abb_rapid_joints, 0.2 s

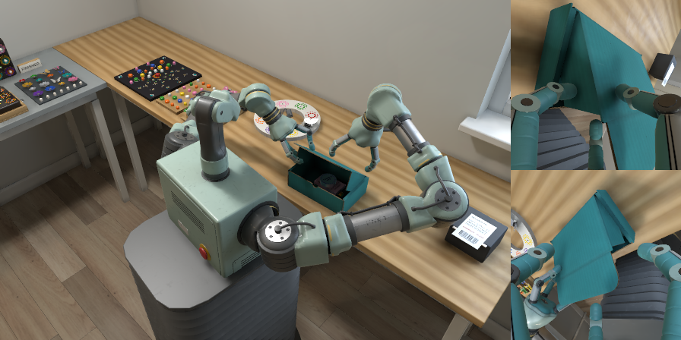R joints 100 35 -67 109 144 -113 -93, 450 -78 237, 9 35 -93, -87 -43 -25, 110, tips 0 -63 146, 55 32 147, -54 31 147. L joints 68 49 -49 137 -127 94 25, 419 98 138, 31 -57 -76, 78 -30 55, 54, tips 0 35 147, 31 -17 146, -30 -17 147. Torso joints 245. Base. Camera -368 -667 1032, 46 59 -66, 78 -63 -3
T_ROB_R: MoveAbsJ [100.4,34.8,-67.4,108.5,143.8,-112.9,-92.7], vmax, fine, tool0;
T_ROB_R: g_MoveTo 109.6;
T_ROB_R: Set_thumb [0.0,-62.8,146.4];
T_ROB_R: Set_index [54.6,31.7,146.5];
T_ROB_R: Set_middle [-54.0,31.3,146.7];
T_ROB_L: MoveAbsJ [67.7,48.5,-49.2,136.7,-126.7,94.3,25.5], vmax, fine, tool0;
T_ROB_L: g_MoveTo 54.2;
T_ROB_L: Set_thumb [0.0,35.2,146.9];
T_ROB_L: Set_index [30.7,-17.0,146.5];
T_ROB_L: Set_middle [-30.3,-17.4,146.5];
Set_torso [245.4];
Set_base [0.0,0.0,0.0];

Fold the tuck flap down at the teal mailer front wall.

T_ROB_R: MoveAbsJ [111.4,24.0,-79.0,103.5,147.5,-114.8,-76.1], vmax, fine, tool0;
T_ROB_R: g_MoveTo 110.3;
T_ROB_R: Set_thumb [0.0,-63.8,146.4];
T_ROB_R: Set_index [55.0,32.1,146.7];
T_ROB_R: Set_middle [-54.3,31.6,146.6];
T_ROB_L: MoveAbsJ [67.6,48.5,-49.2,136.6,-126.7,94.3,25.4], vmax, fine, tool0;
T_ROB_L: g_MoveTo 51.6;
T_ROB_L: Set_thumb [0.0,32.4,145.9];
T_ROB_L: Set_index [30.4,-15.1,146.4];
T_ROB_L: Set_middle [-31.0,-17.4,146.4];
Set_base [0.0,-0.1,0.0];
